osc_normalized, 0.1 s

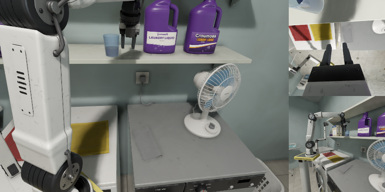R 522 152 480, 17 25 -95, 75 -66 -4, 29. Camera 40 -282 643, 70 50 -52, 60 -80 5

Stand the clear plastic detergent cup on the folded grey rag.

[0.045, 0.119, 0.072, 0.055, -0.044, -0.026, 0.15]
